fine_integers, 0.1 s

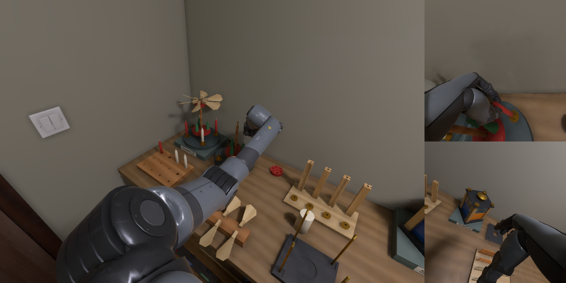R 550 -256 1149, 0 0 -100, 100 0 0, 96, tips 17 -13 122, 29 106 123, 6 107 125, -18 107 121. L 690 557 939, 1 2 -100, -61 -79 -2, 0, tips 17 -36 124, 25 -59 124, 6 -45 65, -13 -42 58. Base. Head 54 36. Camera 102 71 1472, 48 65 -59, 81 -59 0
54964,-25576,114911,-22211,-22212,5,9600,1684,-1272,12193,2906,10597,12349,560,10700,12461,-1797,10679,12108,69031,55739,93917,-29569,10026,-133,0,1692,-3559,12370,2461,-5922,12443,560,-4472,6549,-1344,-4199,5821,0,0,0,9411,6281

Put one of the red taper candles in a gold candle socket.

54944,-25582,114922,-22213,-22213,6,9600,1682,-1267,12195,2905,10594,12350,560,10697,12462,-1797,10676,12109,68967,55799,93398,-29568,10026,-137,0,1887,-4196,12211,2367,-5411,12317,560,-4480,6550,-1323,-4126,5882,1,2,2,9398,6285
